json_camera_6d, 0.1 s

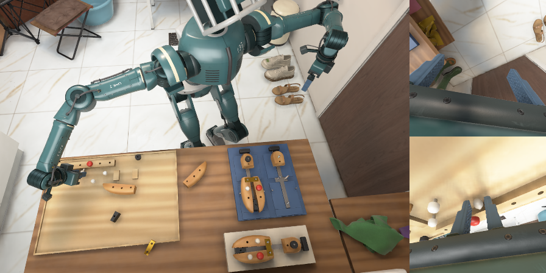R -530 156 998, 10 6 99, -96 -24 11, 23. L 456 -245 1012, -2 46 89, 59 -71 38, 110. Base. Camera 1756, 2 -46 -89
{"right": {"position": [-0.530, 0.156, 0.998], "rotation": [-0.250, 0.968, -0.039, -0.964, -0.244, 0.109], "gripper": 0.023}, "left": {"position": [0.456, -0.245, 1.012], "rotation": [-0.808, -0.532, 0.256, 0.589, -0.711, 0.383], "gripper": 0.110}, "base": [0.000, 0.000, 0.000]}

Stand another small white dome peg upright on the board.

{"right": {"position": [-0.529, 0.156, 1.005], "rotation": [-0.250, 0.967, -0.044, -0.964, -0.244, 0.109], "gripper": 0.023}, "left": {"position": [0.456, -0.245, 1.012], "rotation": [-0.808, -0.531, 0.256, 0.589, -0.711, 0.383], "gripper": 0.110}, "base": [0.000, 0.000, 0.000]}
